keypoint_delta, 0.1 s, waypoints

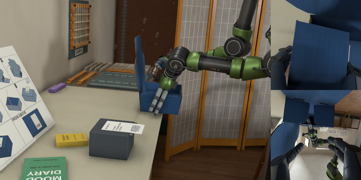R 174 278 1555, -1 15 -99, 98 19 2, 64, tips 0 -41 146, 12 39 147, -12 41 147. L 102 387 1296, -37 93 -2, 10 6 99, 121, tips 0 70 146, 12 -69 147, -12 -69 147. Base. Camera 1209, 1 24 97, 100 -6 0

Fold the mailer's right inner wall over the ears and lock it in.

R524453574478524483553626566t500466498i500536498m500531499 L500509501501501493501498502t500500499i500500500m500501500 B500500500
